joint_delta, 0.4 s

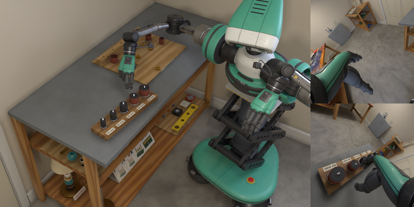R joints -29 81 56 105 106 -69 -33, 485 -419 123, 2 1 -100, 78 63 2, 57, tips 15 11 124, 24 83 126, 6 83 125, -10 40 64, -22 40 57. L joints 129 74 -69 125 91 -98 50, 441 250 308, 0 0 -100, -100 0 0, 96, tips 15 12 123, 21 -106 124, 4 -106 125, -13 -107 122, -28 -104 102. Torso joints 133. Base. Camera 1440 750 1337, -52 -54 -67, -73 69 1

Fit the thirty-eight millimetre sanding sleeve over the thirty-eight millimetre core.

R499416552415487406386501t500499500i500500500m500501500r500500502l500500501 L499500499501499500500500 B500500500
